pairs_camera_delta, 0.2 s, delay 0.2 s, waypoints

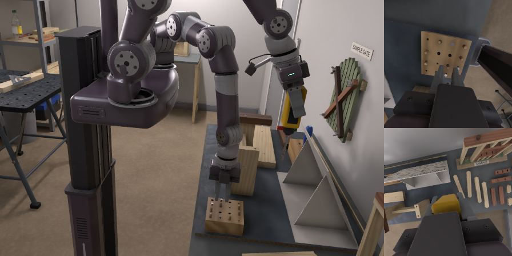R 272 -51 848, 33 87 36, -10 41 -91, 46. L 98 224 1070, -6 91 41, -99 -11 9, 22. Base. Camera 1572, 6 -91 -41

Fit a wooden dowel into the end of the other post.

R: position x=+1 y=-1 z=-1 grip=-10 | L: position x=-2 y=+25 z=+10 rotation rx=-0.1 ry=+0.0 rz=+0.0 | base forward=+1 left=-1 turn_left=+0.0
